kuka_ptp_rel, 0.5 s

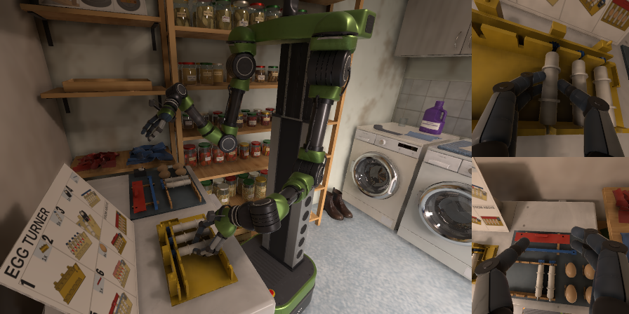R joints 23 5 138 50 -102 90, 530 -300 1108, 69 -12 -71, -17 -99 0, 65, tips 0 -42 145, 12 40 147, -12 40 147. L joints 13 4 93 68 -87 51, 599 162 883, 63 -37 -68, -29 -93 24, 16, tips 0 18 145, 12 -15 146, -12 -16 146. Torso joints 644. Base. Camera 879 626 1388, -63 -68 -37, -74 67 2

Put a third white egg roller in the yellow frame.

R: PTP_REL {A1 0.02, A2 -0.03, A3 0.05, A4 0.02, A5 -0.01, A6 0.00}
R: GRIP(65.3)
L: PTP_REL {A1 1.04, A2 -0.61, A3 4.44, A4 0.08, A5 -2.39, A6 3.15}
L: GRIP(21.1)
L: SET_thumb({thumb_x 0.0, thumb_y 9.1, thumb_z 2.6})
L: SET_index({index_x 0.0, index_y -6.8, index_z 2.2})
L: SET_middle({middle_x 0.0, middle_y -8.2, middle_z 2.5})
